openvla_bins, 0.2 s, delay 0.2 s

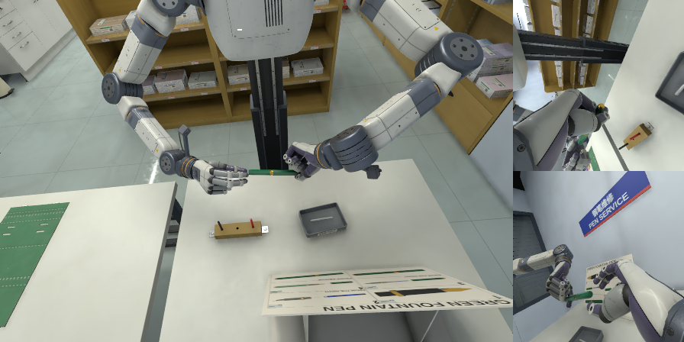R -38 9 677, 99 8 11, 8 32 -94, 35, tips 15 22 124, 24 73 125, 6 70 125, -10 41 60, -22 40 55. L 92 18 685, -56 63 54, 1 65 -76, 0, tips 37 -61 112, 20 -42 63, 5 -40 64, -10 -37 59, -22 -37 55. Base. Camera 755, -11 -64 -76

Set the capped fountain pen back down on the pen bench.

130 121 129 116 95 177 94 128 128 128 128 128 128 128 128 128 128 128 128 127 127 129 128 128 128 128 128 128 0 128 128 128 128 128 128 128 128 128 128 128 128 128 128 128 128 128 128
